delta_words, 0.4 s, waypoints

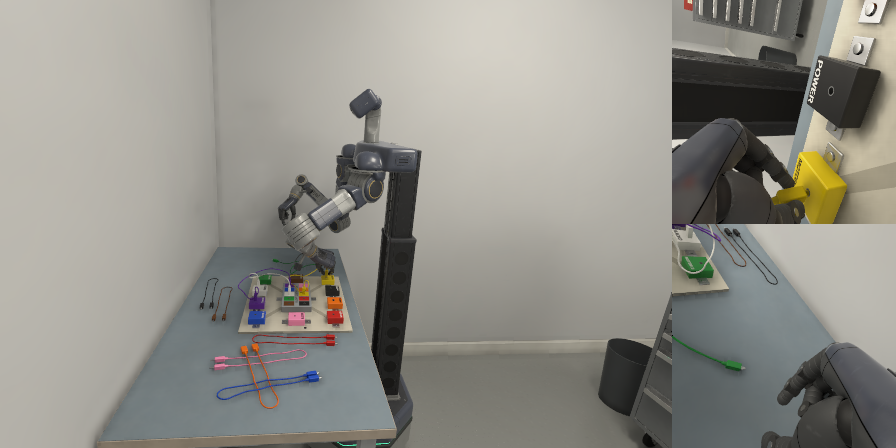R -220 520 1804, 9 99 -11, -76 0 -65, 15, tips 15 26 125, 15 69 126, 6 43 74, -10 40 66, -21 39 59. L -6 626 1439, 8 80 60, -99 -2 16, 5, tips 16 -32 125, 16 -58 126, 7 -45 63, -10 -43 56, -22 -42 51. Base. Camera 1485, 1 27 96, 100 -5 0

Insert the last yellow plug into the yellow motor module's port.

R right 0 ccw 1t500500500i500500500m500500500r500500500l501500499 L left 1 up 4 away 2 tipnear 9 tipright 1 open 5t500503500i499496500m500500502r500501502l501501501 B500500500
